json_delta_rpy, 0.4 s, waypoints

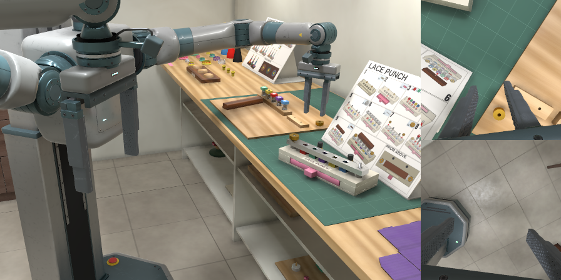R 400 -450 1072, 0 0 -100, 0 -100 0, 128. L 610 464 894, 0 -1 -100, -98 22 0, 46. Base. Camera 774 -987 1382, -32 86 -39, 94 35 0

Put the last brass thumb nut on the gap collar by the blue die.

{"right": {"position": {"x": -0.1, "y": 0.1, "z": 0.0}}, "left": {"position": {"x": 9.5, "y": 73.5, "z": -16.7}, "rotation": {"roll": 0.3, "pitch": -0.1, "yaw": 30.6}}}
